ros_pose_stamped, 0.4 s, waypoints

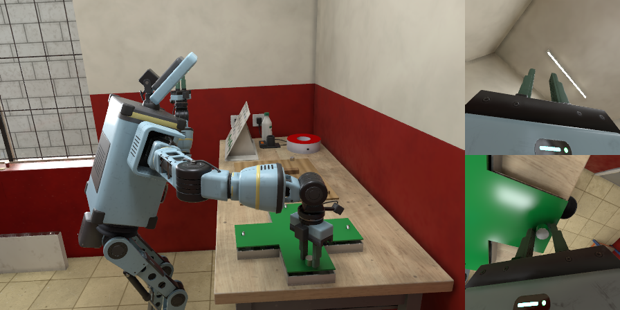R 299 -771 66, 0 -1 -100, 13 -99 1, 33. L 345 346 479, 7 4 100, -87 -49 8, 30. Base. Camera -221 -1382 635, 42 85 -32, 89 -45 -5
right_pose: {position: {x: 0.2986, y: -0.7708, z: 0.0656}, orientation: {x: 0.998, y: 0.066, z: -0.001, w: 0.003}}
right_gripper: {position: 0.0327}
left_pose: {position: {x: 0.3449, y: 0.3457, z: 0.4785}, orientation: {x: 0.022, y: 0.035, z: 0.864, w: 0.502}}
left_gripper: {position: 0.0301}
base: {forward: 0.0000, left: 0.0000, turn_left: 0.000}

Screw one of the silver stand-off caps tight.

right_pose: {position: {x: 0.2986, y: -0.7709, z: 0.0656}, orientation: {x: 0.878, y: 0.479, z: 0.001, w: -0.001}}
left_pose: {position: {x: 0.3449, y: 0.3455, z: 0.4786}, orientation: {x: 0.022, y: 0.034, z: 0.864, w: 0.502}}
base: {forward: -0.0001, left: -0.0002, turn_left: 0.000}
